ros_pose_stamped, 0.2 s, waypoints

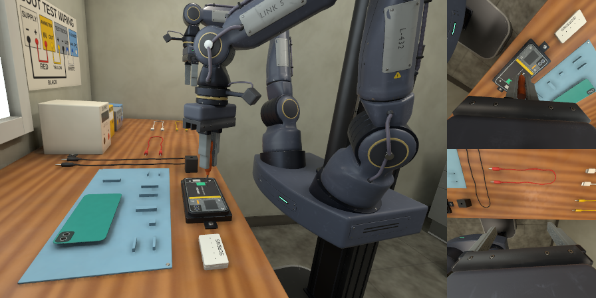R 362 -361 1070, 0 0 -100, 0 -100 0, 110. L 411 102 918, 0 0 -100, 84 54 0, 14. Camera 550 571 1085, -33 -90 -27, -94 32 7
right_pose: {position: {x: 0.3619, y: -0.3608, z: 1.0696}, orientation: {x: 1.000, y: 0.000, z: -0.001, w: 0.000}}
right_gripper: {position: 0.1100}
left_pose: {position: {x: 0.4111, y: 0.1019, z: 0.9180}, orientation: {x: 0.478, y: 0.878, z: -0.001, w: 0.001}}
left_gripper: {position: 0.0135}

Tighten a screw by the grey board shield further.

right_pose: {position: {x: 0.3625, y: -0.3607, z: 1.0692}, orientation: {x: 1.000, y: 0.000, z: -0.001, w: 0.000}}
left_pose: {position: {x: 0.4126, y: 0.0908, z: 0.9180}, orientation: {x: 0.264, y: 0.965, z: 0.000, w: 0.000}}
left_gripper: {position: 0.0004}
